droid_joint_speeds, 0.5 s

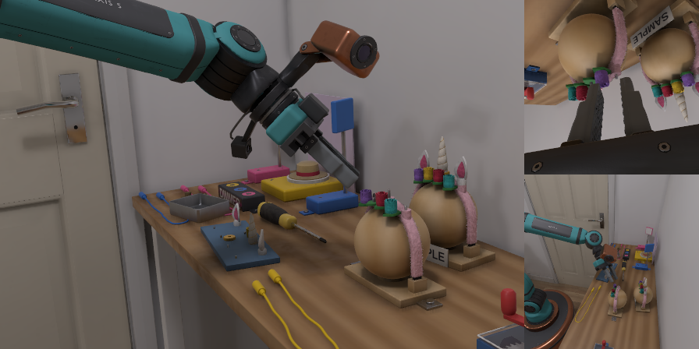R joints -9 -11 119 -44 50 72, 637 -29 148, 52 -46 -72, 65 76 -1, 19. Base. Camera 130 -716 352, 47 85 -23, 87 -49 -6

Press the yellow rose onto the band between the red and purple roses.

[-0.47, 0.06, 0.04, -0.13, 0.22, 0.45, 0.83, 0.000, 0.000, 0.000]
